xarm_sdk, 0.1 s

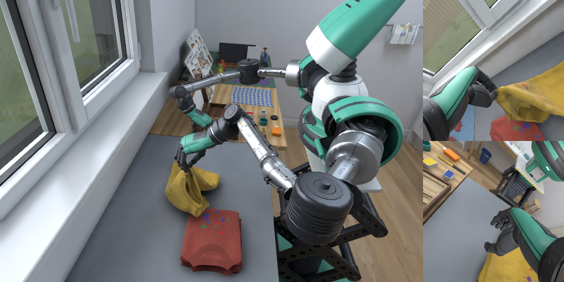R 478 -173 125, 0 -1 -100, -99 12 0, 46, tips 15 16 124, 22 77 125, 4 77 125, -12 78 122, -28 80 109. L 477 167 243, 16 0 -99, -99 -5 -16, 0, tips 15 -45 121, 16 -59 126, 5 -57 126, -12 -50 122, -28 -52 109. Base. Camera 356 834 783, 7 -83 -56, -99 -11 4
right.set_servo_cartesian([477.7, -173.0, 124.6, -179.9, -0.3, -96.9])
right.set_gripper_position(405)
right.move_thumb(14.6, 16.4, 124.4)
right.move_index(21.5, 76.9, 125.2)
right.move_middle(3.9, 77.3, 125.2)
right.move_ring(-12.3, 77.7, 121.6)
right.move_little(-28.0, 80.1, 108.8)
left.set_servo_cartesian([476.5, 167.4, 242.7, -171.1, -0.2, -87.0])
left.set_gripper_position(0)
left.move_thumb(14.6, -44.5, 121.3)
left.move_index(16.0, -58.6, 125.8)
left.move_middle(4.7, -57.3, 126.1)
left.move_ring(-12.4, -50.1, 122.0)
left.move_little(-28.0, -52.3, 109.3)
base.move(0.0, 0.0, 0.0)

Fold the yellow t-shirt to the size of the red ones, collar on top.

right.set_servo_cartesian([477.7, -172.8, 124.7, -179.9, -0.3, -96.9])
right.set_gripper_position(404)
right.move_thumb(14.7, 16.5, 124.4)
right.move_index(21.5, 77.0, 125.2)
right.move_middle(3.9, 77.0, 125.1)
right.move_ring(-12.5, 77.0, 121.5)
right.move_little(-28.0, 79.5, 109.3)
left.set_servo_cartesian([471.5, 143.9, 271.4, -170.0, -0.4, -87.1])
left.move_thumb(19.2, -69.6, 108.0)
left.move_index(20.0, -36.6, 116.8)
left.move_middle(4.2, -46.2, 120.9)
left.move_ring(-12.5, -50.9, 122.0)
left.move_little(-27.9, -53.2, 109.3)
base.move(-0.2, 0.0, 0.0)
